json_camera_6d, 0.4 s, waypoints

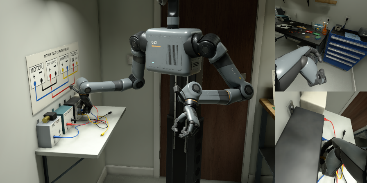R -368 154 1883, -32 95 -5, 47 20 86, 0, tips 14 34 107, 25 55 110, 6 45 63, -14 43 56. L 165 182 1179, -60 80 -1, -49 -35 80, 12, tips 17 -27 107, 26 -66 109, 6 -43 75, -13 -40 67. Base. Camera 1611, -1 -96 -27
{"right": {"position": [-0.368, 0.154, 1.883], "rotation": [-0.822, -0.255, 0.510, 0.470, 0.202, 0.859], "gripper": 0.000, "thumb": [0.014, 0.034, 0.107], "index": [0.025, 0.055, 0.110], "middle": [0.006, 0.045, 0.063], "ring": [-0.014, 0.043, 0.056]}, "left": {"position": [0.165, 0.182, 1.179], "rotation": [-0.631, -0.486, -0.604, -0.490, -0.354, 0.797], "gripper": 0.012, "thumb": [0.017, -0.027, 0.107], "index": [0.026, -0.066, 0.109], "middle": [0.006, -0.043, 0.075], "ring": [-0.013, -0.040, 0.067]}, "base": [0.000, 0.000, 0.000]}

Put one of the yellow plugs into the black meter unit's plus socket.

{"right": {"position": [-0.361, 0.155, 1.881], "rotation": [-0.815, -0.256, 0.520, 0.480, 0.204, 0.853], "gripper": 0.003, "thumb": [0.014, 0.031, 0.107], "index": [0.025, 0.058, 0.110], "middle": [0.006, 0.045, 0.063], "ring": [-0.014, 0.043, 0.056]}, "left": {"position": [0.164, 0.183, 1.179], "rotation": [-0.632, -0.486, -0.604, -0.490, -0.354, 0.797], "gripper": 0.012, "thumb": [0.017, -0.027, 0.107], "index": [0.026, -0.066, 0.109], "middle": [0.006, -0.043, 0.075], "ring": [-0.013, -0.040, 0.066]}, "base": [0.000, 0.000, 0.000]}
